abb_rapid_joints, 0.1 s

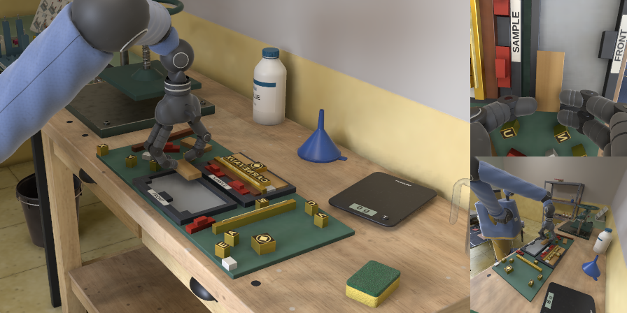R joints -10 134 13 117 -66 37 -15, 589 -500 931, 0 1 -100, -87 50 0, 28, tips 0 -27 159, 15 23 161, -15 23 161. Torso joints 399. Base. Camera -680 -1281 1626, 81 41 -42, 45 -89 1
MoveAbsJ [-9.9,134.3,12.5,117.2,-65.5,37.2,-15.3], vmax, fine, tool0;
g_MoveTo 27.5;
Set_thumb [0.0,-26.9,159.4];
Set_index [15.2,23.1,160.6];
Set_middle [-15.2,23.2,160.6];
Set_torso [399.1];
Set_base [0.0,0.0,0.0];

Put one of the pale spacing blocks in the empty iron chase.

MoveAbsJ [-10.3,133.7,12.4,117.9,-65.1,36.2,-14.7], vmax, fine, tool0;
g_MoveTo 12.8;
Set_thumb [0.0,-9.9,149.4];
Set_index [15.2,9.1,153.7];
Set_middle [-15.2,9.2,153.6];
Set_base [-0.1,0.1,0.0];
